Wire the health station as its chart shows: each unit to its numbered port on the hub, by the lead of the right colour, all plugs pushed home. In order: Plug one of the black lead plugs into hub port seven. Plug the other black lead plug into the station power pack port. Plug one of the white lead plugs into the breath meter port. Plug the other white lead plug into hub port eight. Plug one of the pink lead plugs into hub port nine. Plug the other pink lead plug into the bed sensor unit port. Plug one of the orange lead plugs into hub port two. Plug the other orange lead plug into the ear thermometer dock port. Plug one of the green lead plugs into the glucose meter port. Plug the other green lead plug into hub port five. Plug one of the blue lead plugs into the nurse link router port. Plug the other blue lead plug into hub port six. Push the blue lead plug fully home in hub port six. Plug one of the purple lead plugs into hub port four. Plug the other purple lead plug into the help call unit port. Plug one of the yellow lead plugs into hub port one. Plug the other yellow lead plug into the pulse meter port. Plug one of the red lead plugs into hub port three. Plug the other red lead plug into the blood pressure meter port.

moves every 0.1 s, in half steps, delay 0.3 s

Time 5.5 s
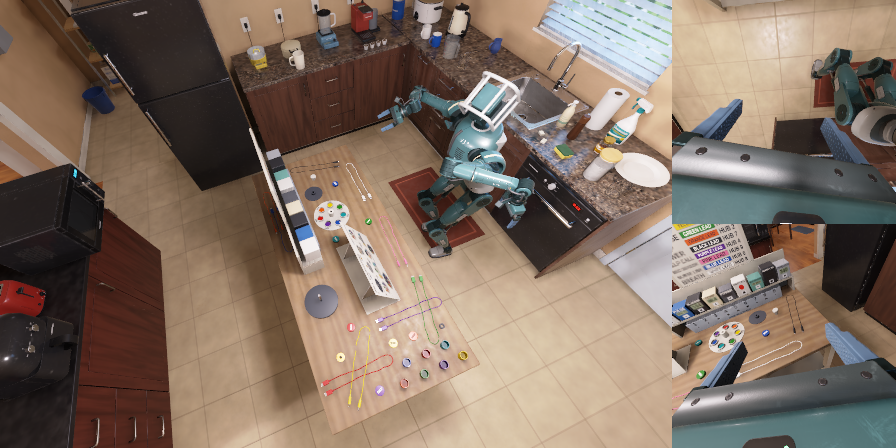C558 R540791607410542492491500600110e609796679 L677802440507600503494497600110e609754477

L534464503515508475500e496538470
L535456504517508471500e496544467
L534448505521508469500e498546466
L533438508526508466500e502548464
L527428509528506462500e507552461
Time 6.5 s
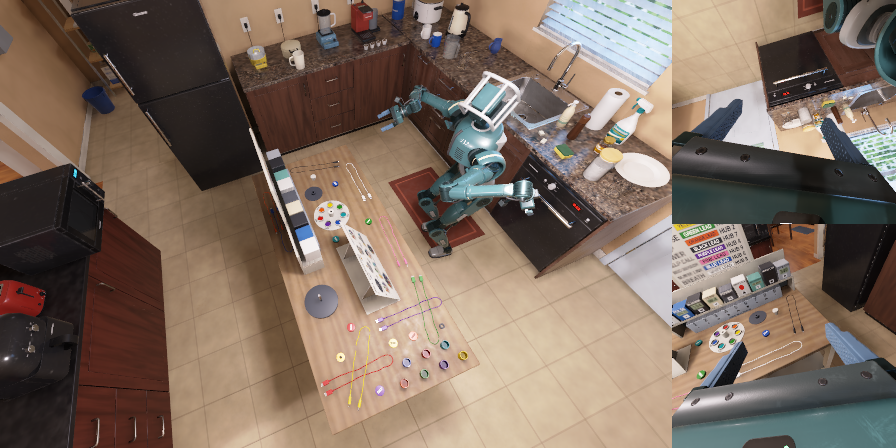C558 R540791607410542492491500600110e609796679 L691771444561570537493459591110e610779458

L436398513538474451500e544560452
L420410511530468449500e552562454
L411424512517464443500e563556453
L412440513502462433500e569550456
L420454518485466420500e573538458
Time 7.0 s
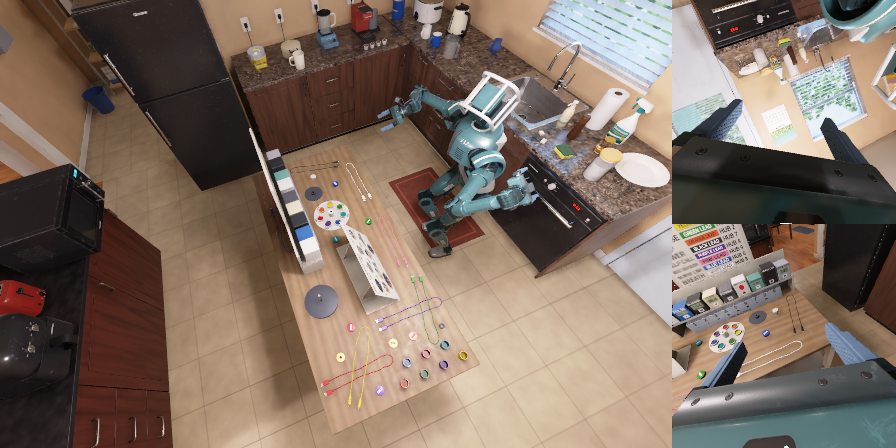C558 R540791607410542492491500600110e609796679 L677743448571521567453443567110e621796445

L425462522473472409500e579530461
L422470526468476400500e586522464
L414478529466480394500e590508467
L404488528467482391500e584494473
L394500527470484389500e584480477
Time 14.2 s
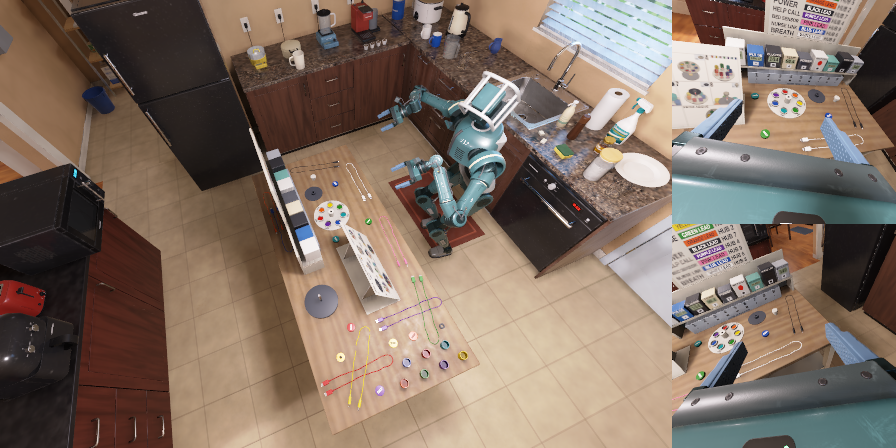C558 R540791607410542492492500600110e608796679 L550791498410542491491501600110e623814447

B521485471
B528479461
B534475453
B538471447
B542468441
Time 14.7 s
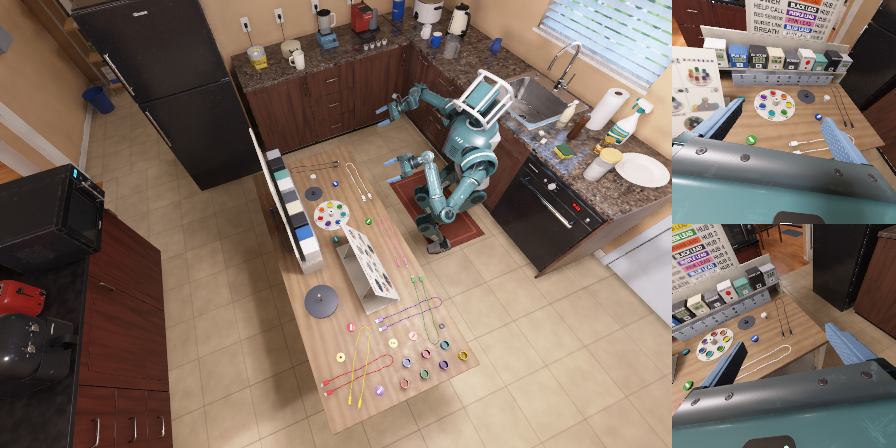C558 R535791624409542501500500600110e609796690 L536791514409542500500500600110e604814458

B545465435
B548463432
B550461429
B550460428
B550460427
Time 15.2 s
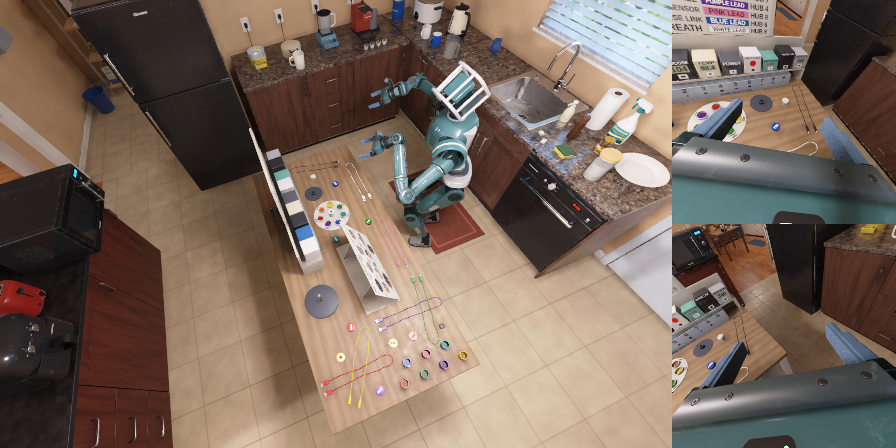C558 R529791674412542522524500597110e616796720 L503792567412542521523500597110e556814496

B549461429
B547463433
B545465435
B542468441
B537472447
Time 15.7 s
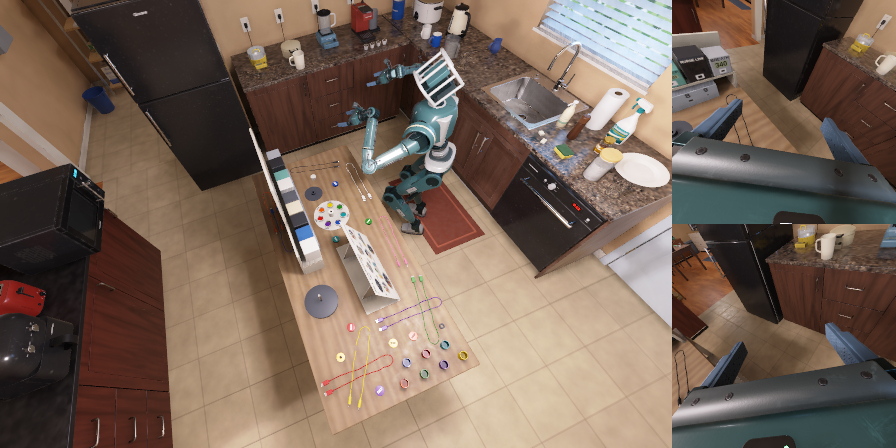C558 R536791731421542545549500587110e633796752 L483792635421542544549501587110e514814553

B531477455
B526481464
B520486472
B513491481
B506496492
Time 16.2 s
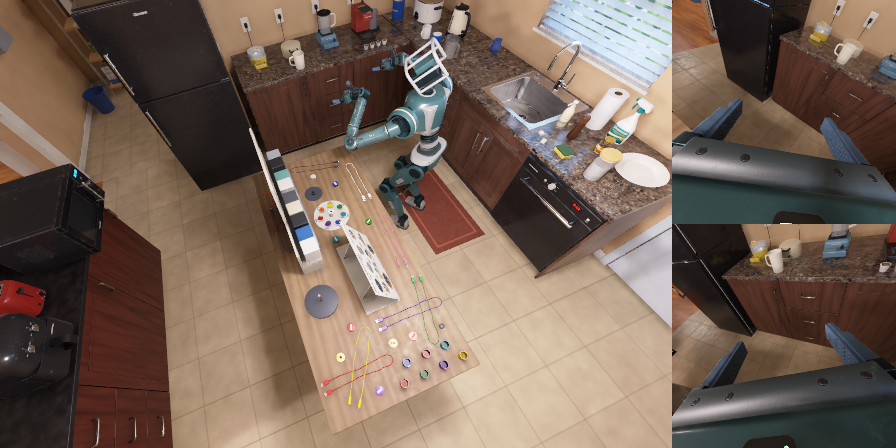C558 R551791769431542559565500576110e650796771 L480791685430542558564501577110e495814598

B503498501
B506496509
B512492517
B518488525
B523484533
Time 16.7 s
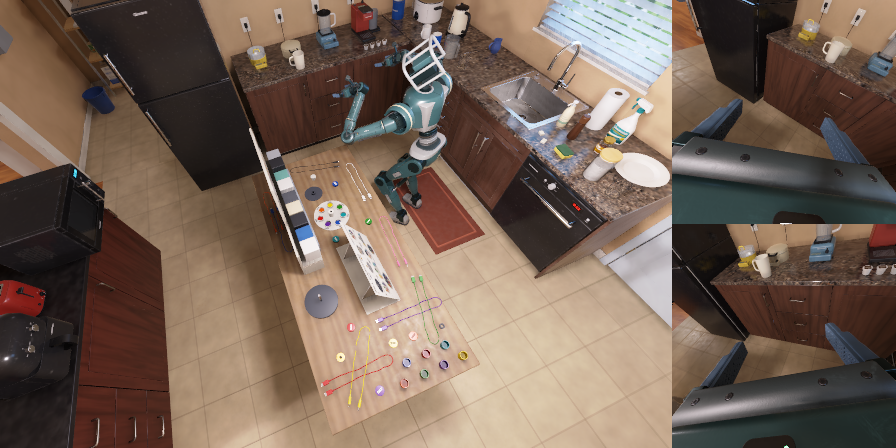C558 R553791775433542561567500574110e652796775 L480791693432542560566500575110e493814606

B528481540
L498502501499500498500 B533478547
B538475553
L498500501 B542473558
B545472563
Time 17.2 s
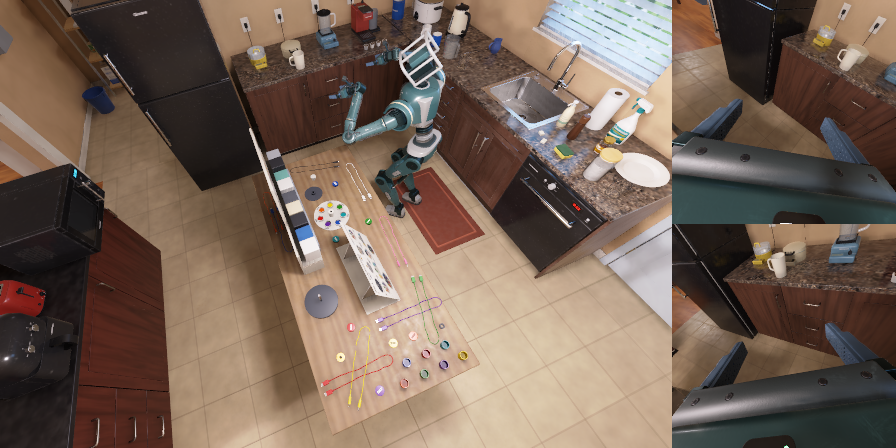C558 R531791782425542551556500583110e629796795 L470791690425542550555500583110e495814605

B548470568
B550469570
B553468574
B553467575
B554467576
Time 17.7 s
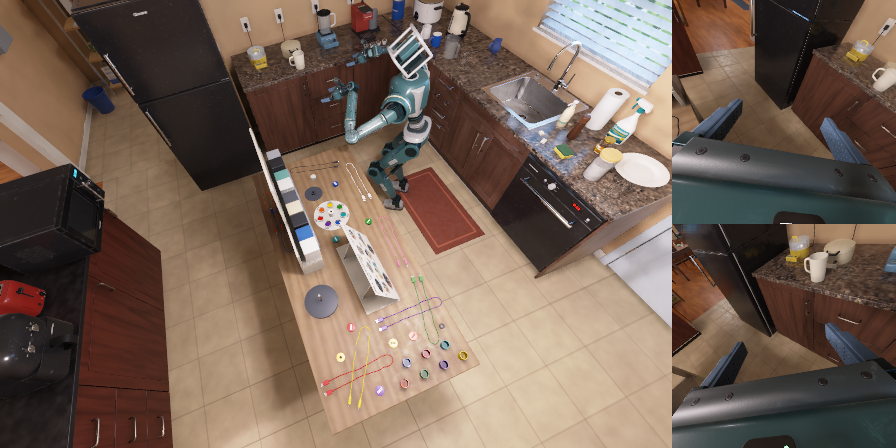C558 R490791785415542531534500594110e582796822 L454791681415543530533500594110e499814606

B554467576
B554467575
B553467575
B551468572
B549469570
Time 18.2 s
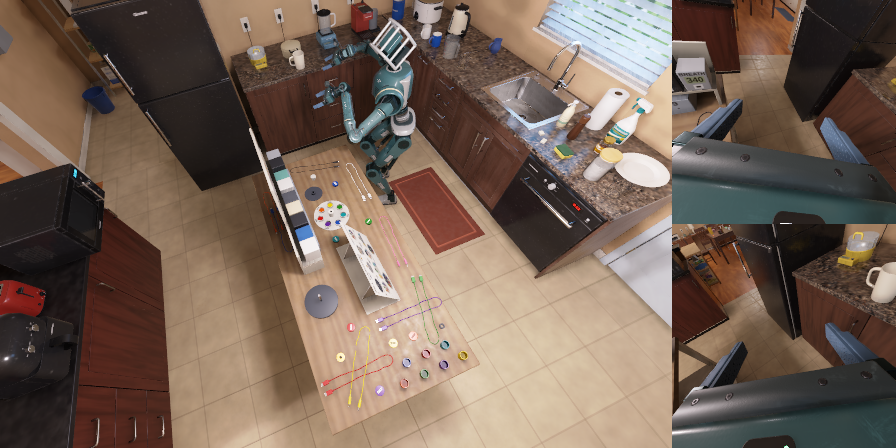C558 R442791776410542505505500600110e519796838 L438791666410543504504500600110e503814606

B545472564
B543473560
B539475555
B534478549
B528482541
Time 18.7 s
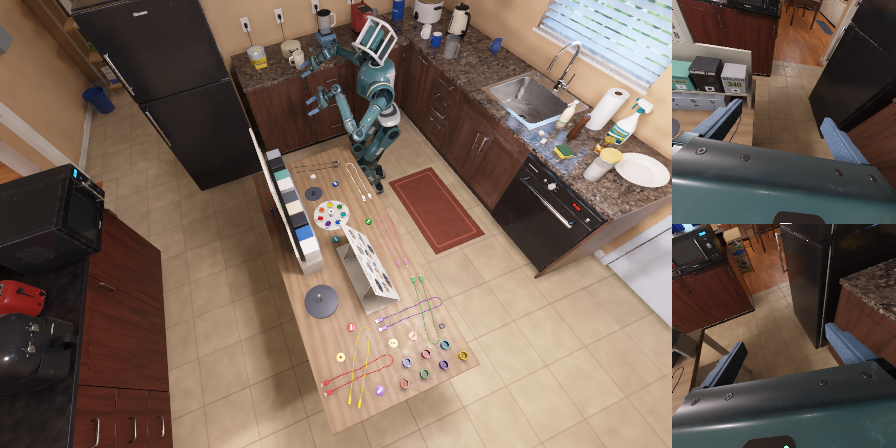C558 R404791757411542481479500598110e463796836 L428791649412543480478500598110e506814608

B524484534
B518487527
B513491519
B507495511
B503498505
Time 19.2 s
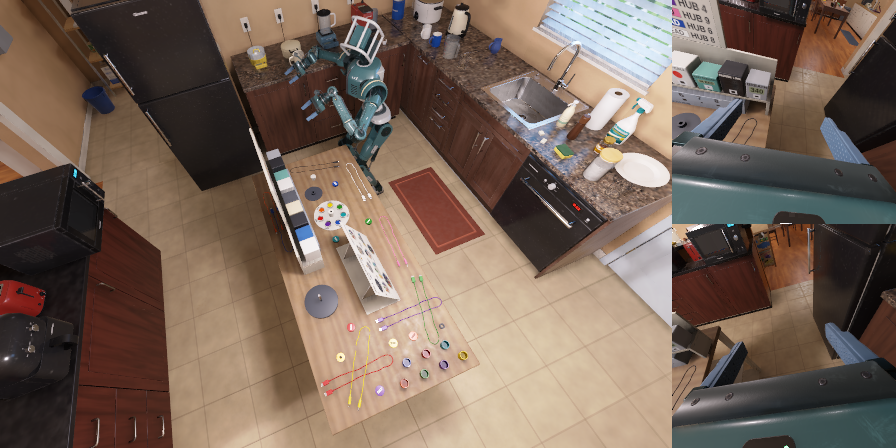C558 R384792741415543468465500593110e431796828 L424792638416543467464500593110e508814610

B502497505
B503494510
B505491517
B508488524
B510484530
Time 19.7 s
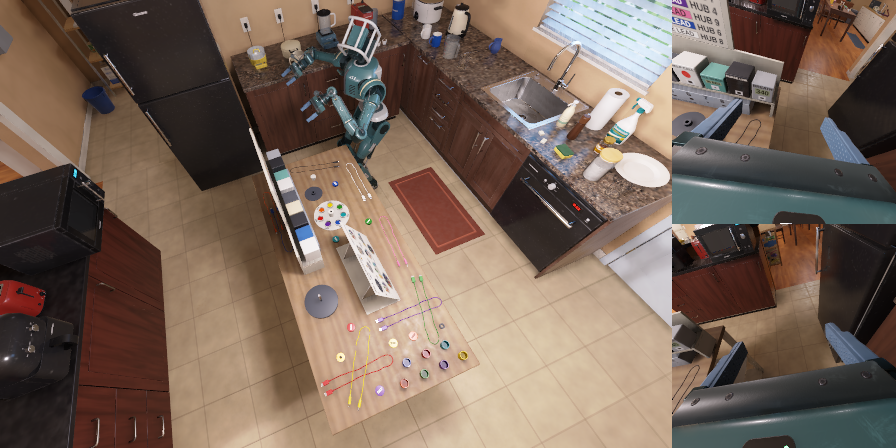C558 R382791737416542465461500592110e424796826 L425791636417543464460500592110e509814611

B512481536
B514479542
B515477547
B517474552
B519472556
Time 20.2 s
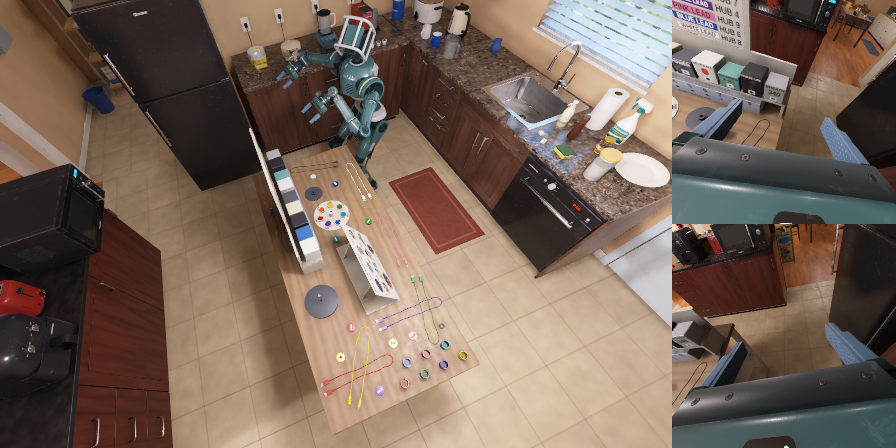C558 R374791725421542455450500587110e405796819 L429791630422543454449500586110e516814615

B520470560
B522468564
B523466567
B524465570
B524465572
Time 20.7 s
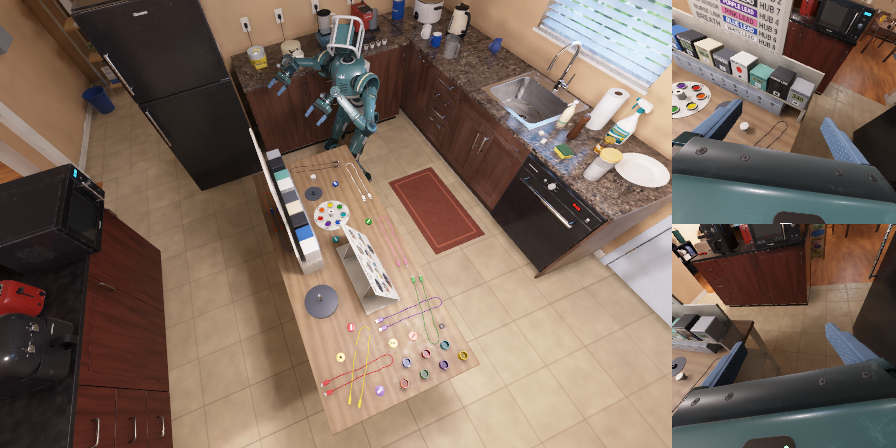C558 R364791702433542439432500574110e373796800 L439791621434543438432500573110e527814626

B525464574
B525463574
B525464573
B525464573
B524465571
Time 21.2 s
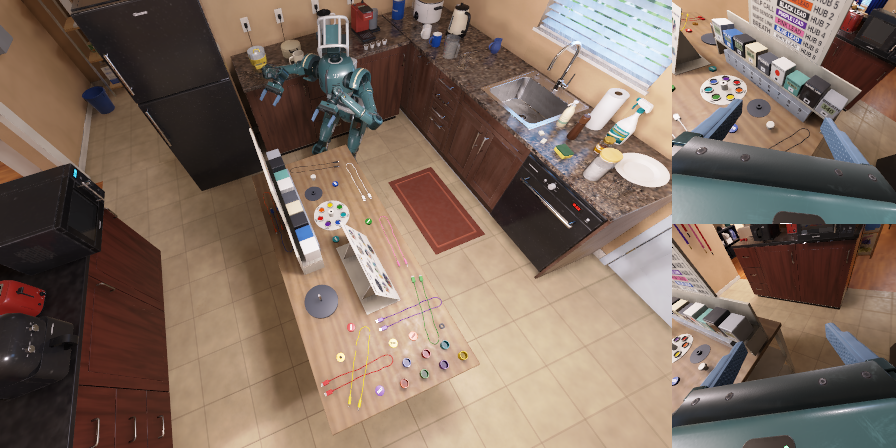C558 R359791670453542423414500552110e341796767 L453791614454543422414500551110e537814643

B524464571
B523466568
B523467567
B521469563
B520471559
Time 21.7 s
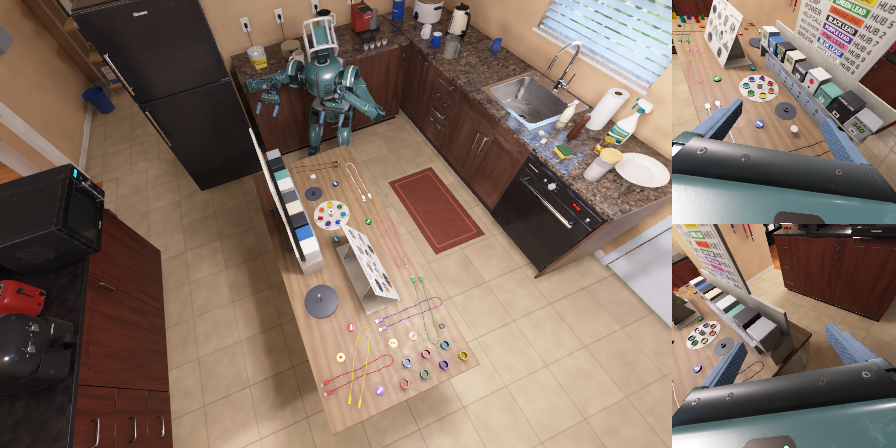C558 R363791639476542413404500526110e319796727 L469791610477543413403500526110e541814661

B518473554
B516475549
B514477545
B513480539
B511484533
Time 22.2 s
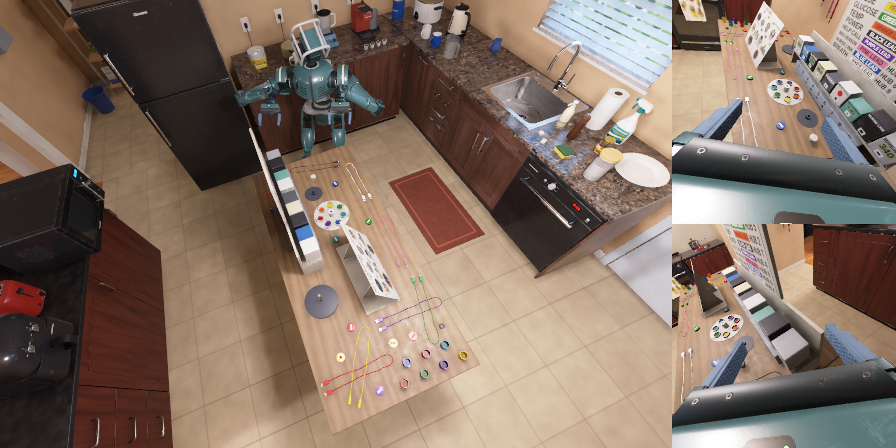C558 R372791615496542410400500504110e310796692 L482791611497543410400500504110e541814676

B509486527
B506489520
B504493514
B502497508
hold
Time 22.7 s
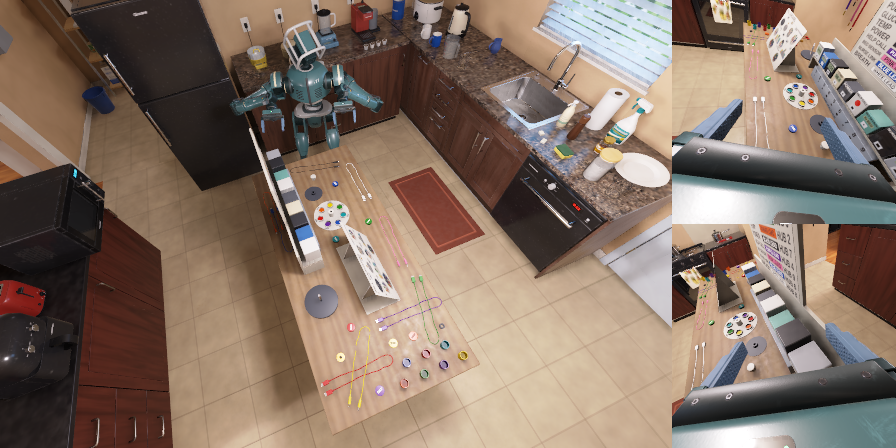C558 R379791603507542410400500492110e308796672 L489792612508543410400500492110e540814684

L500500500
hold
hold
hold
R514510501503492501460 L504502500500496500460
